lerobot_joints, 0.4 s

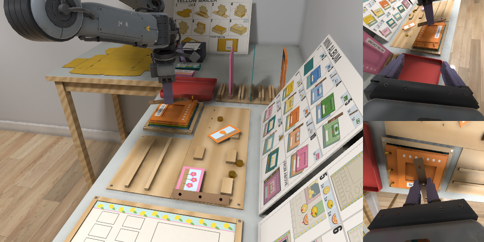R joints -21 18 -27 104 -23 -77 -105, 228 -141 78, 0 0 -100, -35 -94 0, 19. L joints 16 29 -48 71 -59 8 143, 324 57 107, -14 -82 -55, -82 41 -40, 94. Torso joints 773. Base. Camera -50 -876 463, 34 79 -52, 90 -43 -5
{"right_j1.pos": -21.0, "right_j2.pos": 17.7, "right_j3.pos": -26.8, "right_j4.pos": 104.3, "right_j5.pos": -23.4, "right_j6.pos": -76.6, "right_j7.pos": -105.1, "right_grip.pos": 20, "left_j1.pos": 15.9, "left_j2.pos": 29.2, "left_j3.pos": -48.3, "left_j4.pos": 70.5, "left_j5.pos": -59.1, "left_j6.pos": 8.4, "left_j7.pos": 143.4, "left_grip.pos": 100, "t1.pos": 773.0, "forward.pos": 0.0, "left.pos": 0.0, "turn_left.pos": 0.0}

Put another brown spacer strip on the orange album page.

{"right_j1.pos": -11.1, "right_j2.pos": 9.9, "right_j3.pos": -31.8, "right_j4.pos": 96.0, "right_j5.pos": -14.2, "right_j6.pos": -80.9, "right_j7.pos": -95.6, "right_grip.pos": 14, "left_j1.pos": 15.9, "left_j2.pos": 29.2, "left_j3.pos": -48.3, "left_j4.pos": 70.5, "left_j5.pos": -59.1, "left_j6.pos": 8.4, "left_j7.pos": 143.4, "left_grip.pos": 100, "t1.pos": 773.0, "forward.pos": 0.0, "left.pos": -0.1, "turn_left.pos": 0.0}
